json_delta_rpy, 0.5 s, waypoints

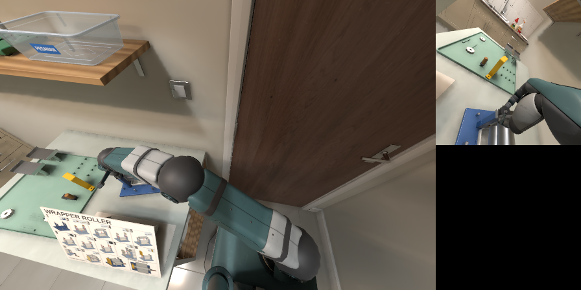R 204 727 159, 0 0 -100, 22 98 0, 6, tips 15 33 123, 15 65 125, 7 44 64. Base. Camera 12 190 803, 59 13 -80, 21 -98 0

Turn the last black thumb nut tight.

{"arm": {"position": {"x": 2.0, "y": 0.4, "z": 0.0}, "rotation": {"roll": 1.1, "pitch": 4.8, "yaw": -6.9}, "grip": 0.00, "thumb": {"thumb_x": 2.9, "thumb_y": 21.6, "thumb_z": -7.9}, "index": {"index_x": 4.1, "index_y": -23.2, "index_z": -9.0}, "middle": {"middle_x": 0.0, "middle_y": 1.0, "middle_z": -1.0}}, "base": {"forward": 0.1, "left": 0.0, "turn_left": 0.0}}
